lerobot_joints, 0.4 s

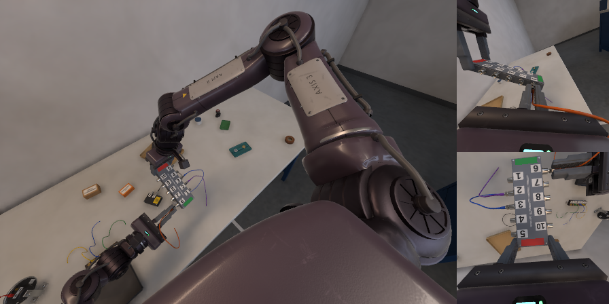R joints 108 29 -127 99 -38 3 -35, 550 -64 313, 26 29 -92, -30 93 21, 60. L joints -3 26 -25 95 -45 11 160, 420 -18 228, 31 -93 -21, -86 -18 -47, 7. Torso joints 941. Camera 117 -46 846, 50 -38 -78, -60 -80 0
{"right_j1.pos": 107.9, "right_j2.pos": 28.5, "right_j3.pos": -127.4, "right_j4.pos": 98.8, "right_j5.pos": -38.0, "right_j6.pos": 2.7, "right_j7.pos": -35.3, "right_grip.pos": 54, "left_j1.pos": -3.4, "left_j2.pos": 26.2, "left_j3.pos": -25.1, "left_j4.pos": 94.7, "left_j5.pos": -44.7, "left_j6.pos": 10.5, "left_j7.pos": 159.7, "left_grip.pos": 6, "t1.pos": 941.1}

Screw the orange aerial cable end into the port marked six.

{"right_j1.pos": 108.0, "right_j2.pos": 28.5, "right_j3.pos": -127.4, "right_j4.pos": 98.7, "right_j5.pos": -38.2, "right_j6.pos": 3.0, "right_j7.pos": -35.2, "right_grip.pos": 45, "left_j1.pos": -3.1, "left_j2.pos": 25.7, "left_j3.pos": -25.5, "left_j4.pos": 94.4, "left_j5.pos": -44.5, "left_j6.pos": 10.2, "left_j7.pos": 159.6, "left_grip.pos": 0, "t1.pos": 941.3}
